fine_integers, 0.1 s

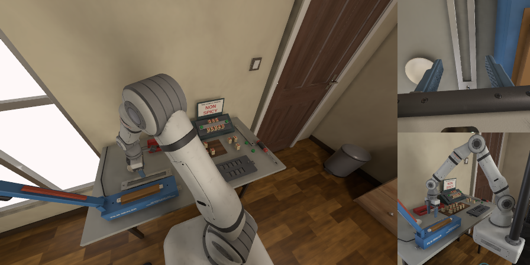R 469 277 105, 1 1 -100, -100 -2 -1, 66. Base. Camera 2 123 724, 70 -24 -67, -33 -94 0
46872,27689,10469,-22310,21929,19,6637,0,0,0

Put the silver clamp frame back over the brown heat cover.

46770,27640,7411,-22320,21937,20,6637,20,1,0
